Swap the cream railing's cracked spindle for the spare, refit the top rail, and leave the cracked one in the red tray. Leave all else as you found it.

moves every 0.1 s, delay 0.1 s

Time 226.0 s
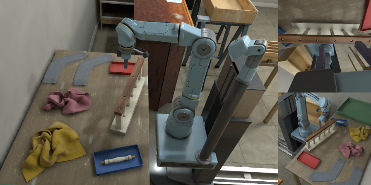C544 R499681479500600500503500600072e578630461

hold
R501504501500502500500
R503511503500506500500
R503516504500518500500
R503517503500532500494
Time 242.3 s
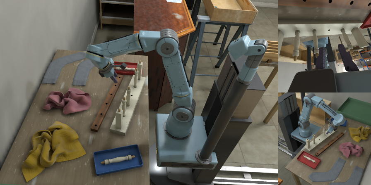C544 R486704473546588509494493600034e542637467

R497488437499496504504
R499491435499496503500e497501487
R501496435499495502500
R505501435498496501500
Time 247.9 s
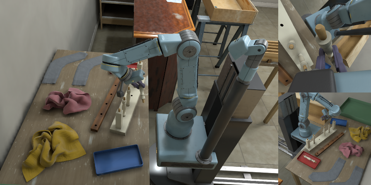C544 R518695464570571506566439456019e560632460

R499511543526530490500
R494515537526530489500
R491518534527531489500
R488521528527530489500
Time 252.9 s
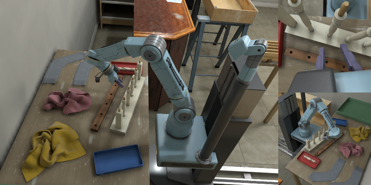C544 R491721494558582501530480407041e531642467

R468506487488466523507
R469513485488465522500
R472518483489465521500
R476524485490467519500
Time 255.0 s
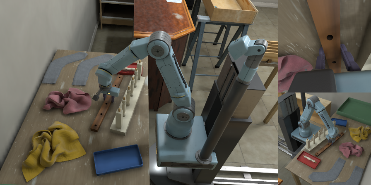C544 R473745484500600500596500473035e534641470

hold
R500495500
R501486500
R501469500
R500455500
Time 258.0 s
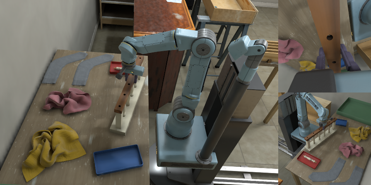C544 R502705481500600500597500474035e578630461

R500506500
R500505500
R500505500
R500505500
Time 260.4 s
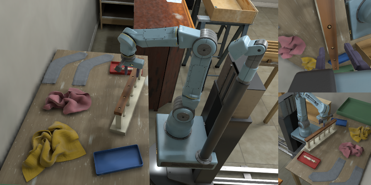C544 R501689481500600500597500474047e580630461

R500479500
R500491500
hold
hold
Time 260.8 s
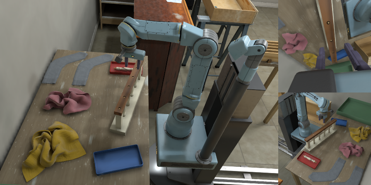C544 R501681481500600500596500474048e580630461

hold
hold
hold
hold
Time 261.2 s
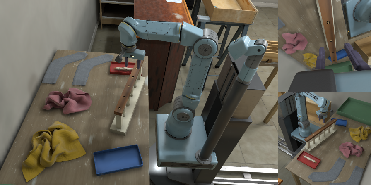C544 R501681481500600500597500474048e580630461

hold
hold
hold
hold
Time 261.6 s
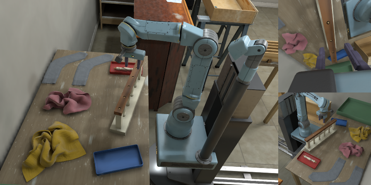C544 R501681481500600500597500474048e580630461

done
